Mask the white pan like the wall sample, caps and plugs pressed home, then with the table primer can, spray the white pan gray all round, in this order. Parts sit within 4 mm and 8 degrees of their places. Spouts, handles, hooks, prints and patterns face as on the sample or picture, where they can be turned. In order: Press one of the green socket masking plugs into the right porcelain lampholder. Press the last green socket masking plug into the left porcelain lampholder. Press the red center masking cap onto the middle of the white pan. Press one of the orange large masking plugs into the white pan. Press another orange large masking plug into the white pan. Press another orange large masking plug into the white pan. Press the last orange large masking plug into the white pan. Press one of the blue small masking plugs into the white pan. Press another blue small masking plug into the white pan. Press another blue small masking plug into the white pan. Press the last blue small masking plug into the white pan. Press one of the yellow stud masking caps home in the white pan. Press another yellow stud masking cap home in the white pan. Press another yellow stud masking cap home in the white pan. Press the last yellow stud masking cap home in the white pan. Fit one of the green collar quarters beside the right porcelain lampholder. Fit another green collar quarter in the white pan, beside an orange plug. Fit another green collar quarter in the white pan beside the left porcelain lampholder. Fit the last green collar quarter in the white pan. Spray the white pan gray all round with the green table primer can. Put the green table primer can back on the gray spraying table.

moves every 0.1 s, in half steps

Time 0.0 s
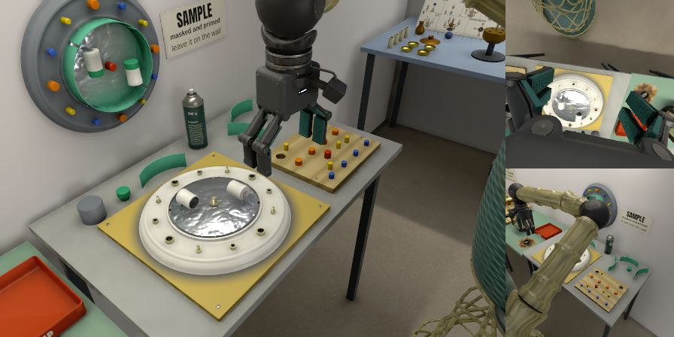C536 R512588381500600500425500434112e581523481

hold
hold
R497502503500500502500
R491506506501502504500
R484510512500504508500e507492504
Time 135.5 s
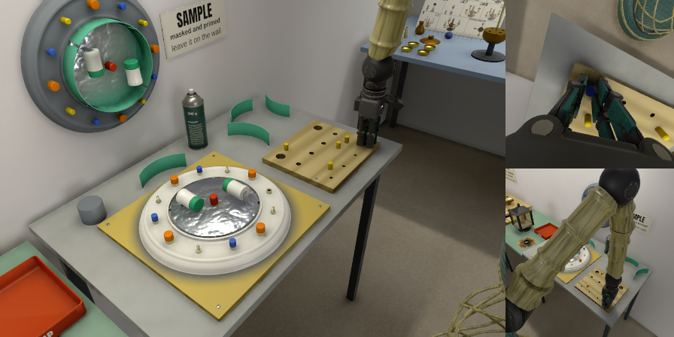C536 R585665512500600500448500415010e600489494

hold
hold
hold
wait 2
R500484500
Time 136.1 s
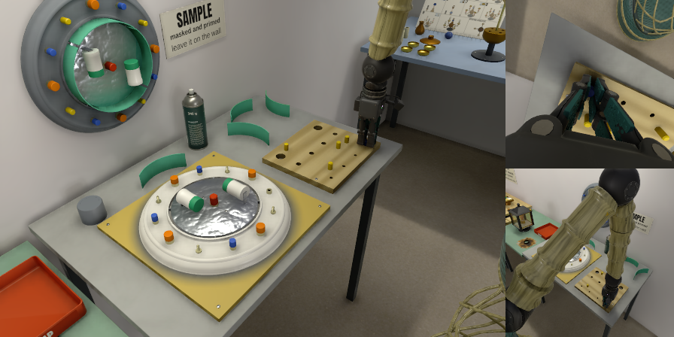C536 R585664512500600500448500415009e600489494

R497466497
R476448479
R455440460
R435446446
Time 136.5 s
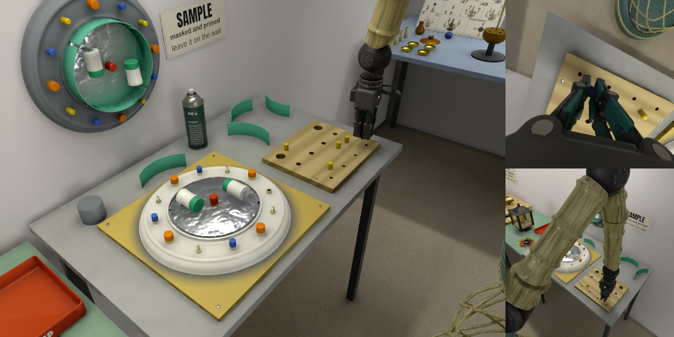C536 R578653506500600500448500415009e601481485

R422458437
R418476434
R415488433500500500500
R413496431
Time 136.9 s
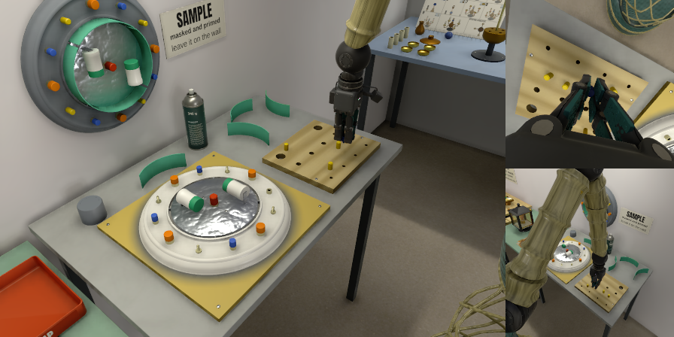C536 R560649492501600501448501415009e590477469

R412498429
R412500429
R413500431
R410500430
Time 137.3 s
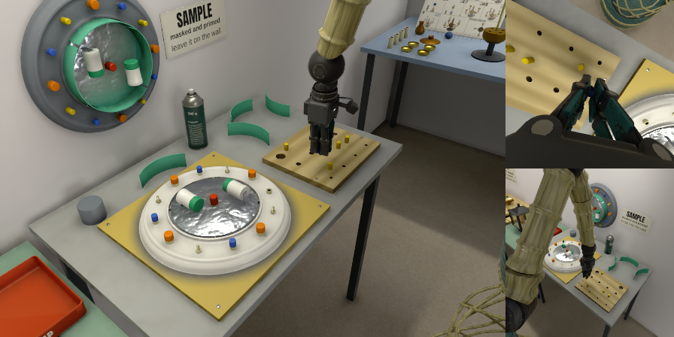C536 R541649476501600501448501415009e578478456

R412500429
R413500431e460514454
R413502431
R413506431
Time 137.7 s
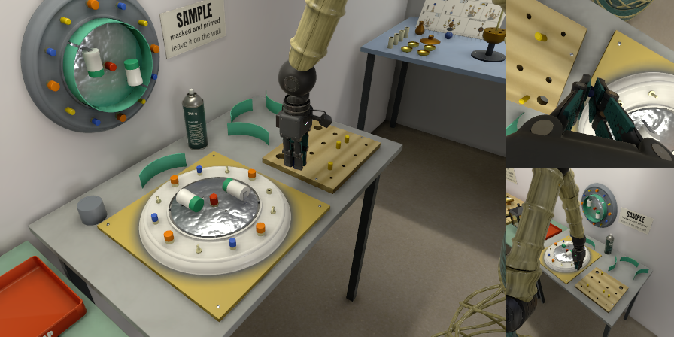C536 R522649461501600500448501414009e568481444

R415508433
R423512441
R438514451
R467510473
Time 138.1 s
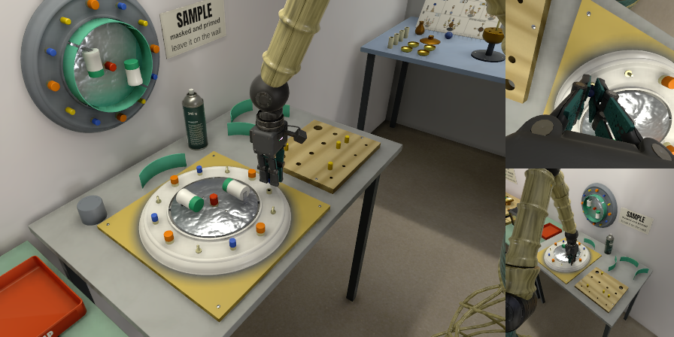C536 R507652449501600500448500414009e558486433

R488502493
hold
hold
hold
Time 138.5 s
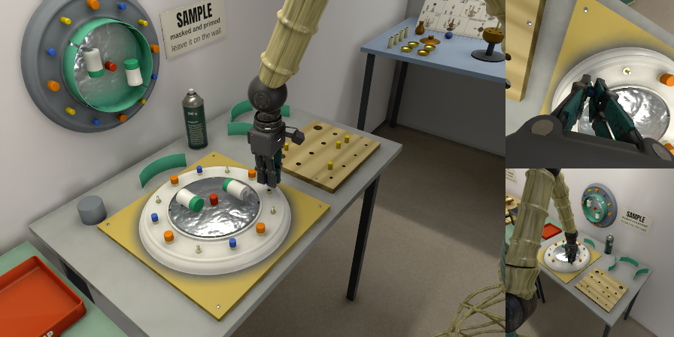C536 R507652449500600500448500414009e558486433

hold
R500508500
R500518502
R500522502
